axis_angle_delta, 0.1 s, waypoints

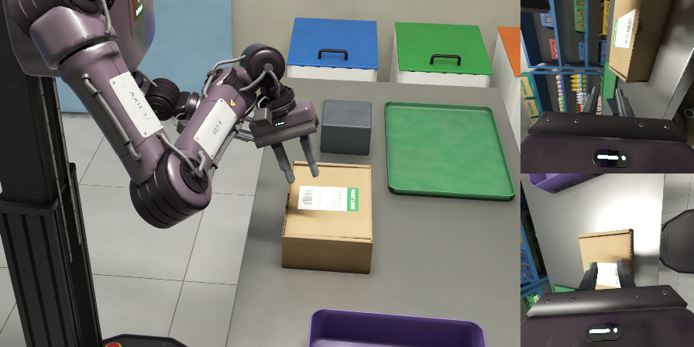R 412 -54 169, 36 -17 -91, -93 0 -37, 35. L 320 123 146, 96 0 -28, -28 0 -96, 30. Base. Camera 456 -1210 944, -8 83 -56, 99 10 0

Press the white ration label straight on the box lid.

right position: -0.4 -2.6 2.3; rotation: -0.02 -1.00 0.00 8.3; gripper: 4.0
left position: 0.2 0.1 -0.1; rotation: 0.72 -0.53 -0.45 0.3
base: 0.0 0.0 0.0
